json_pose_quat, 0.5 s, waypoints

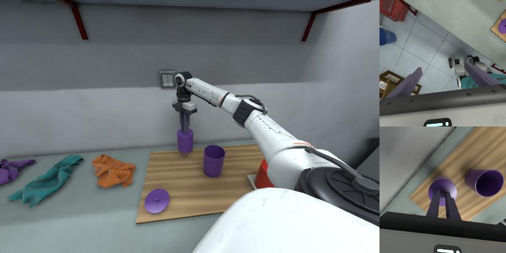R 537 -469 214, 0 0 -100, -100 6 0, 16. L 330 299 411, 0 0 -100, 0 -100 0, 128. Base. Head -47 31. Camera 131 -66 579, 58 -63 -51, -74 -68 0
{"right": {"position": [0.537, -0.469, 0.214], "rotation": [0.001, 0.687, -0.727, 0.002], "gripper": 0.016}, "left": {"position": [0.330, 0.299, 0.411], "rotation": [0.000, 1.000, 0.000, 0.000], "gripper": 0.128}, "base": [0.000, 0.000, 0.000], "head": [-0.826, 0.539]}

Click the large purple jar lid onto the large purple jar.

{"right": {"position": [0.476, -0.479, 0.275], "rotation": [0.000, 0.683, -0.730, 0.000], "gripper": 0.000}, "left": {"position": [0.330, 0.300, 0.411]}}
